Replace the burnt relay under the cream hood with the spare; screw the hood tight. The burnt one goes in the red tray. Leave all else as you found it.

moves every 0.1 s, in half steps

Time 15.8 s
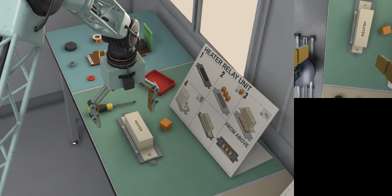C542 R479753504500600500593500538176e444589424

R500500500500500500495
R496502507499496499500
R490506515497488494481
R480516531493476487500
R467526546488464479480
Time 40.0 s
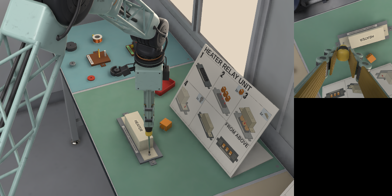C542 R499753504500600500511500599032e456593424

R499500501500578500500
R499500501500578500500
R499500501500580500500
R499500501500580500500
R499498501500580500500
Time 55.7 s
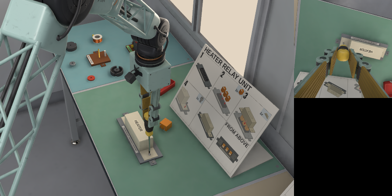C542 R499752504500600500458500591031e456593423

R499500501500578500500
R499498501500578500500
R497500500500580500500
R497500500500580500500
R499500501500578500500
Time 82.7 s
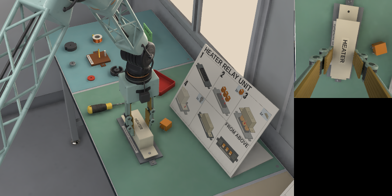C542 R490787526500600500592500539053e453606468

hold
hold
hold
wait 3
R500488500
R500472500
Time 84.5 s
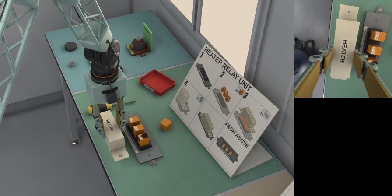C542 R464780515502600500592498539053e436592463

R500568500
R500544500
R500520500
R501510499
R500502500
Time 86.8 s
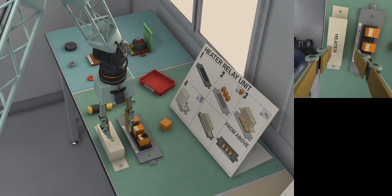C542 R474778516501600500592499539060e442593461

R604506510499500501495
R586522508
R564538505
R532550502
R511554500
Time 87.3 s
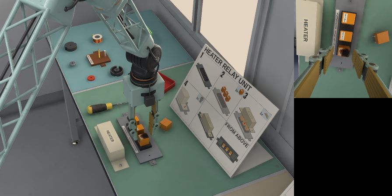C542 R494785518498600499592502539055e456603463

R500544500
R499528501
hold
R500504500
hold
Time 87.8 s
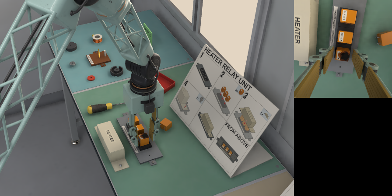C542 R494792518500600500592500539055e458607467

hold
R499500499500500500460
R499500499500500500460
R500500500500500500460
hold
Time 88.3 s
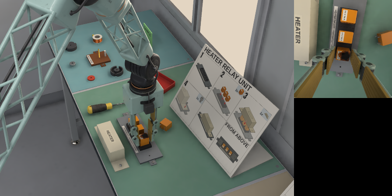C542 R494792518500600500592500539038e458607466

R500500500500500500460
R501500501500500500465
hold
R501498501
R501494501
R501486501
R500474500
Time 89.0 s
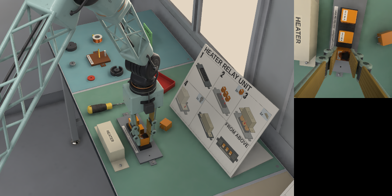C542 R494791518500600499592500539034e458607466

R500448500
R500426500
R499440499
R500468500
R500488500
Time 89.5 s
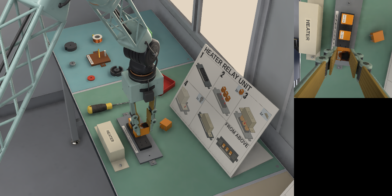C542 R494777518501600500592499539034e453598460

R500498500
hold
hold
R503496514500506500500
R505492534500512500500
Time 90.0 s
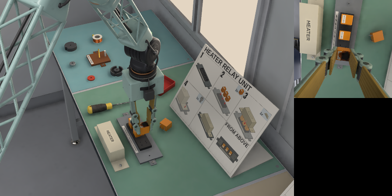C542 R494777519500600500593500538034e453599460

R507490562499522501500
R511488586497532500500
R514488603497538500500
R514492609500540500500
R514498609501540499500
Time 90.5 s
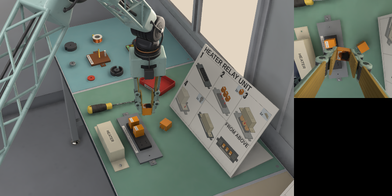C542 R497774542498600496600502508034e453609472

R514500609503540497500
R515504611503542497500
R515510611503542497500
R514516609503542497500
R515518608504542496500
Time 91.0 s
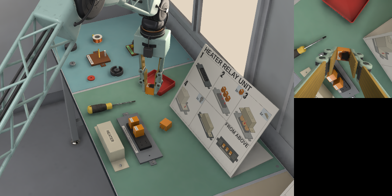C542 R501775572497600494595500468034e454631488

R515522608504542496500
R515526608507540496500
R514530603507540496500
R514528595509538494500
R512526572509528494500
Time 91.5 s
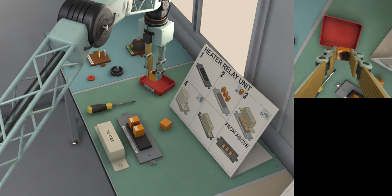C542 R505781600498600495575498434034e456663503

R506518547507516496500
R504508524507508499500
hold
hold
hold
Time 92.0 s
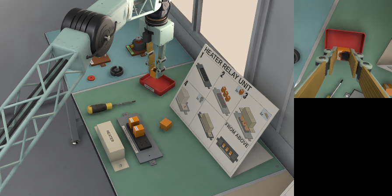C542 R506783606499600499570500428034e456670505

R500508500
R500518500
R501534499
R500544497501500499500
R501540499
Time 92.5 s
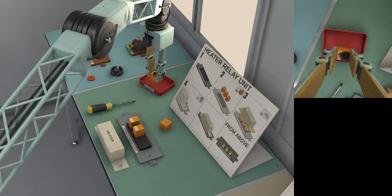C542 R506790606499600499570500428034e456673505

R500524500
R500512500
R499508499
hold
R500500500
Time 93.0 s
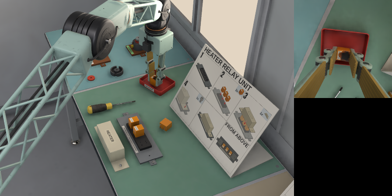C542 R506794606500600499570500428034e456673505

hold
hold
R500500500500500500516
hold
hold
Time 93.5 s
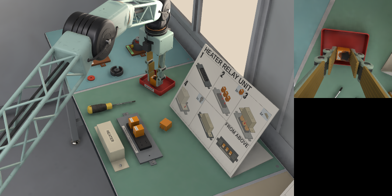C542 R506794606500600499570500428044e456674505

hold
hold
hold
R500488500
R500472500
R500446500
